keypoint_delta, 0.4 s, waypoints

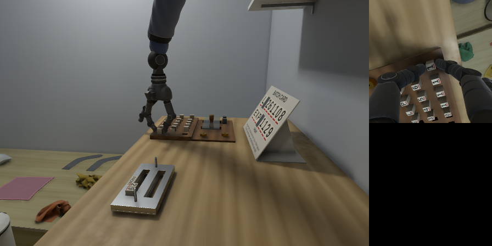R -102 275 928, 0 100 -1, -86 0 51, 68, tips 0 -22 177, 15 19 178, -15 118 160. Base. Camera 1122, 0 27 96, 100 1 0

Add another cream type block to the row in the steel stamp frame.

R500500500494500504506500496t500506500i500495500m500500500 B500500500
